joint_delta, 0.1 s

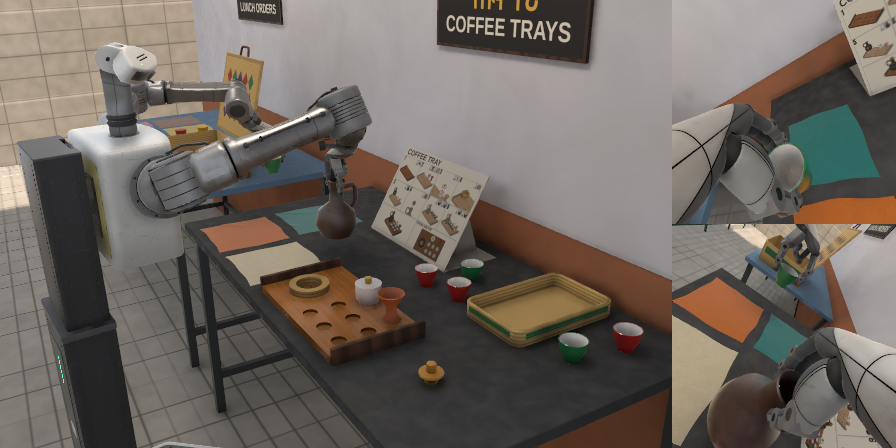R joints 102 34 -96 89 113 -34 -10, 672 88 224, 2 0 -100, 23 97 0, 33, tips 14 24 134, 26 73 135, 6 75 135, -11 47 60. L joints 70 88 -68 98 -106 58 -134, 639 427 243, 1 0 -100, -98 -21 0, 49, tips 13 -17 134, 26 -82 135, 7 -83 135, -11 -47 60. Torso joints 723. Base. Camera -334 -1502 828, 50 79 -36, 84 -54 -4

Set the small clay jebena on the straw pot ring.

R471530547526530449404485t501525493i498487496m500488496r501500500 L500500500501500500500485t503490499i499504499m500505499r500500500 B500500500
